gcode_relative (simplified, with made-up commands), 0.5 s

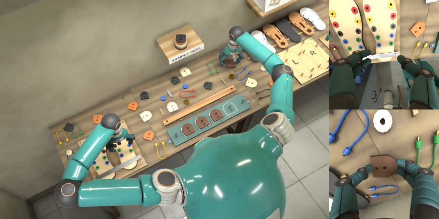R 578 -414 19, 1 1 -100, 41 91 1, 53, tips 0 -35 145, 12 35 146, -12 35 147. L 374 303 143, 0 0 -100, -18 -98 0, 59, tips 0 39 146, 12 -37 147, -12 -38 147. Base. Camera -219 316 1475, 44 -17 -88, -47 -88 -6

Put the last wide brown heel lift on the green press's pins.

T1 G91 G1 X-63.3 Y45.7 Z43.6 A-0.1 B-0.1 C-19.5 S37.8
T1 M100 (index) 0.0 -1.1 0.0
T1 M100 (middle) 0.0 -1.1 0.0
T2 G91 G1 X0.0 Y0.0 Z0.0 A0.0 B0.0 C0.0 S58.7
